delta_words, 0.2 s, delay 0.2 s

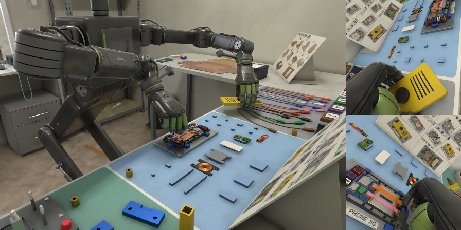R 4 349 654, 4 100 -3, 74 -5 -67, 3, tips 17 34 107, 18 60 107, 6 43 74, -10 40 66, -22 39 60. L 276 335 927, -3 100 0, -2 0 100, 67, tips 15 -8 124, 20 -90 125, 4 -91 125, -13 -91 122, -27 -85 109. Base. Camera 388, 0 40 92, 100 -1 0

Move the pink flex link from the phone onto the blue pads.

R left 1 down 10 away 1 cw 1 open 1t500500499i500500500m500500500r500500500l500500500 L right 0 close 15t505439476i501539493m502521496r501510500l500500500 B500500500
